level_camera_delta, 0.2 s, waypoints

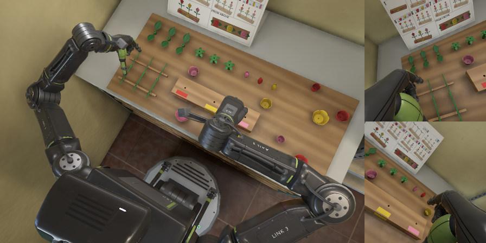R 36 795 196, 0 100 0, 50 0 87, 72, tips 15 -12 123, 16 105 124, 6 44 74, -10 40 66, -22 39 60. L -299 819 419, 7 94 -32, -34 -28 -90, 72, tips 15 12 123, 16 -105 124, 6 -44 74, -10 -40 66, -22 -39 60. Base. Camera 1017, -13 97 22, 99 14 0

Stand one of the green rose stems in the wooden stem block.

R500500500500500500499t500500500i500500500m500500500r500499500l501500500 L535534483477477509499t500500500i500500500m500500501r500500500l501500501 B500500500
